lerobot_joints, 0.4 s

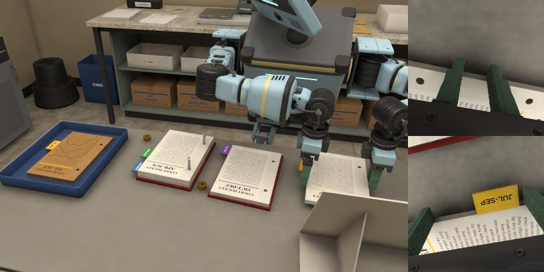R joints 128 -3 -92 84 96 -91 -4, 456 90 34, 0 -4 -100, -100 0 0, 109. L joints 121 58 -83 119 91 -96 -29, 453 269 33, 0 2 -100, 100 0 0, 29. Torso joints 320. Base. Camera 1278 56 632, -80 -27 -53, -31 95 -1
{"right_j1.pos": 128.5, "right_j2.pos": -2.5, "right_j3.pos": -91.7, "right_j4.pos": 83.9, "right_j5.pos": 95.9, "right_j6.pos": -90.7, "right_j7.pos": -3.6, "right_grip.pos": 99, "left_j1.pos": 121.2, "left_j2.pos": 58.1, "left_j3.pos": -83.1, "left_j4.pos": 119.2, "left_j5.pos": 91.4, "left_j6.pos": -96.2, "left_j7.pos": -28.7, "left_grip.pos": 26, "t1.pos": 320.4, "forward.pos": 0.0, "left.pos": 0.0, "turn_left.pos": 0.0}

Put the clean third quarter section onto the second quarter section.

{"right_j1.pos": 131.2, "right_j2.pos": -3.0, "right_j3.pos": -88.5, "right_j4.pos": 82.8, "right_j5.pos": 98.3, "right_j6.pos": -92.7, "right_j7.pos": -3.8, "right_grip.pos": 99, "left_j1.pos": 125.5, "left_j2.pos": 57.1, "left_j3.pos": -81.8, "left_j4.pos": 118.5, "left_j5.pos": 96.4, "left_j6.pos": -98.4, "left_j7.pos": -27.9, "left_grip.pos": 27, "t1.pos": 321.1, "forward.pos": 0.0, "left.pos": -0.1, "turn_left.pos": 0.0}
